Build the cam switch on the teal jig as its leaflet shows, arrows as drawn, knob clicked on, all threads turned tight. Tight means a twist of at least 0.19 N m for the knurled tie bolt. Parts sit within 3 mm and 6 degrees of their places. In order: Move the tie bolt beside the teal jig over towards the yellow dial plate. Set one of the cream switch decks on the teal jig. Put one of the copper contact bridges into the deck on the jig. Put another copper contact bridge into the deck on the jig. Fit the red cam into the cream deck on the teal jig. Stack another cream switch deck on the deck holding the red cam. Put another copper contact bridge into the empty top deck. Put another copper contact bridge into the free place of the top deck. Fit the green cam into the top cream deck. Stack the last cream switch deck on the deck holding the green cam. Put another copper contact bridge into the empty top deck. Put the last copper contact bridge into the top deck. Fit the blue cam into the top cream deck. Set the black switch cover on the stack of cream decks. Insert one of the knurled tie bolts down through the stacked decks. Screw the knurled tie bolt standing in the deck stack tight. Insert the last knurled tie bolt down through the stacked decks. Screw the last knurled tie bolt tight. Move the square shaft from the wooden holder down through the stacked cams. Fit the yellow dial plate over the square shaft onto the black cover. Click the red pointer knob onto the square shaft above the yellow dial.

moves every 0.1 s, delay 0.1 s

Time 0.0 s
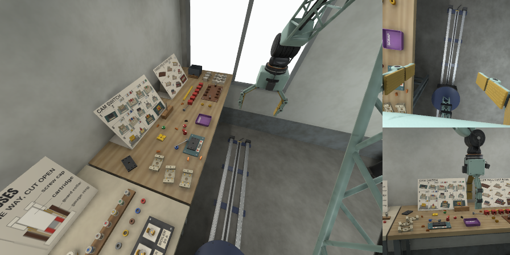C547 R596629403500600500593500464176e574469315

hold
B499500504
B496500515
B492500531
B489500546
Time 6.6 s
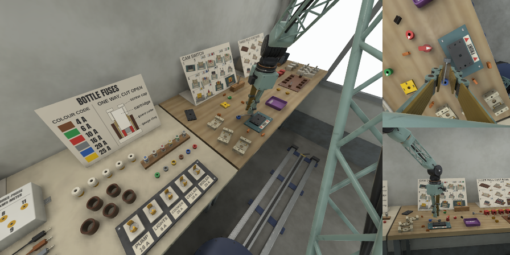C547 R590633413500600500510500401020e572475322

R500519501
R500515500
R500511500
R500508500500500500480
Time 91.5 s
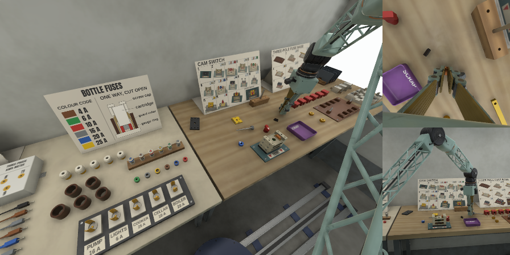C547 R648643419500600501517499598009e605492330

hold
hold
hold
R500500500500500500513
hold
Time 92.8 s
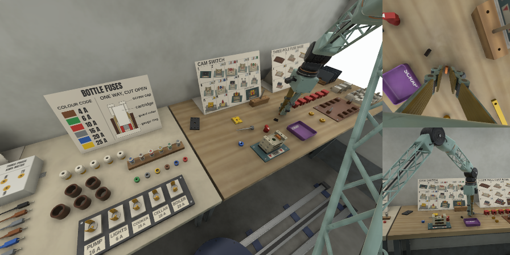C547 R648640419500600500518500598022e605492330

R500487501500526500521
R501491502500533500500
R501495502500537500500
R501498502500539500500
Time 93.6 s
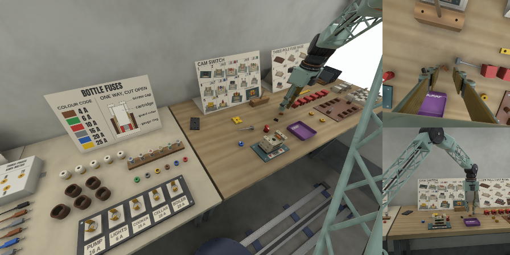C547 R648634420500600500592500540043e604490328

R500501502500534500500
R500502502500529500500
R501502501500522500500
R500503501500515500500
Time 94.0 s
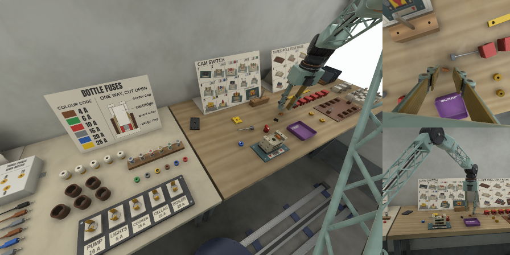C547 R648634421500600500600500494043e604490329

R500502500500508500500
R500501500500503500500
hold
hold
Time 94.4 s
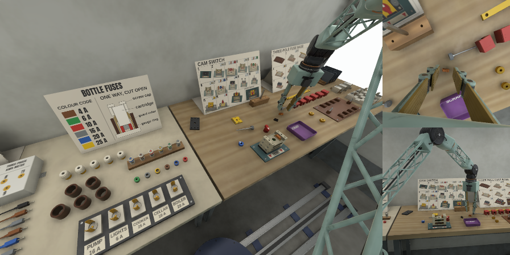C547 R648635421500600500598500483043e604491329

hold
R500508500500501500500
R501515500500502500500
R501518500
R500514500
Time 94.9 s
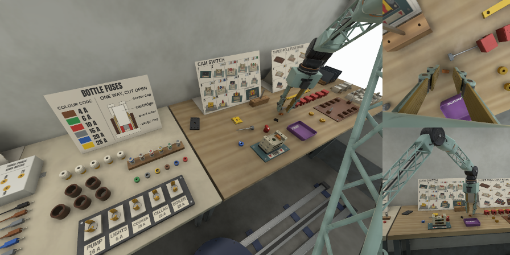C547 R649639421500600500598500481043e605492330

R500510500
R500507500500500500476
hold
R500502500
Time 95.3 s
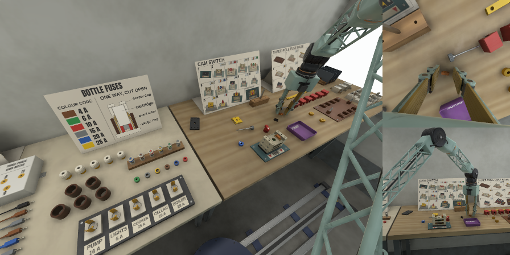C547 R649643421500600500598500481043e606494332

hold
hold
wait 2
R499500500500500500495
hold
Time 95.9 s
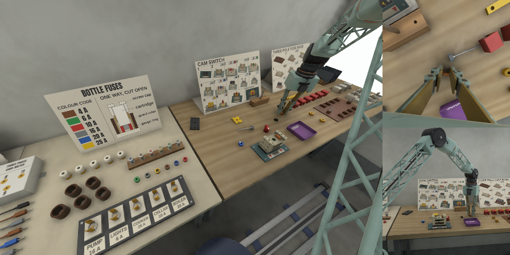C547 R649643421500600500598500481022e606494332

R500500500
hold
R499494498500501500500
R496483494500502500500
R490473486500505500500
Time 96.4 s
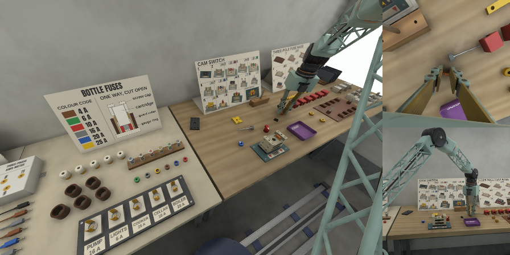C547 R648643421500600500598500480022e605494331

R482470475500510500500
R476473466499513500500
R473476462499514500500
R471480461498515501500
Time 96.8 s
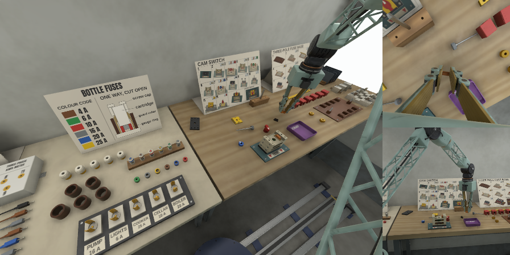C547 R642631412501600502595500468022e599481321

R470483460498516501500
R470486459498516502500
R471487458498516502500
R471489458498516502500
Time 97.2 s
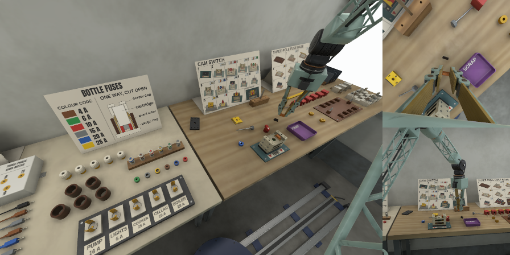C547 R629624395501600502585500447022e590468307

R470490458498516501500
R469492458498516501500
R469492457498517502500
R470494458498517502500
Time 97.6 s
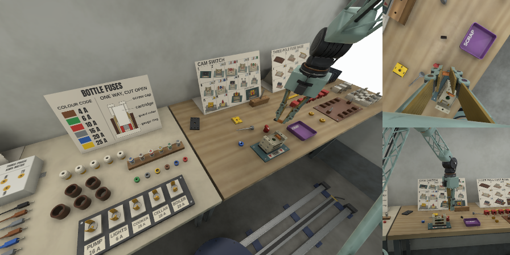C547 R616620377502600502570500429022e581458293

R471495459498516502500
R474498464498514501500
R477500468498512501500
R483505476498509502500
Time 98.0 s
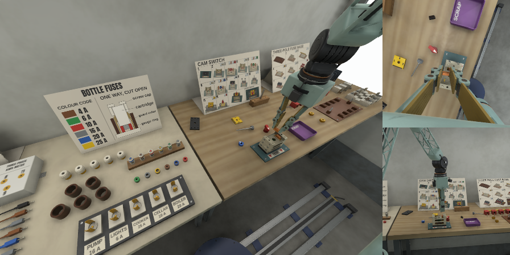C547 R604618360501600502551501414022e574450280

R489510485498506502500
R494513492498503501500
R498512498
R500508500
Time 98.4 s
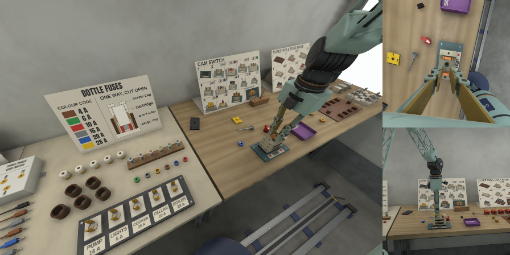C547 R598621353500600500543500410022e572449277

hold
hold
hold
hold
